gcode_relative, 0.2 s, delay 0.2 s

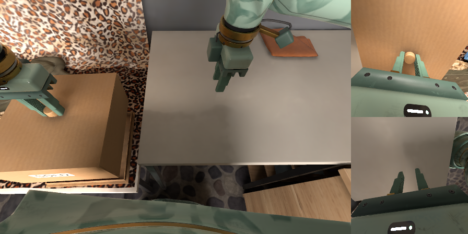R 454 -81 256, 1 1 -100, -99 -12 -1, 31. L 338 320 244, -1 -1 -100, -13 99 -1, 27. Base. Head 5 60. Camera 165 6 559, 50 4 -87, 9 -100 0

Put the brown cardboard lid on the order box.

T2 G91 G1 X-0.1 Y-0.1 Z-5.2 A0.0 B0.0 C0.0 S18.1
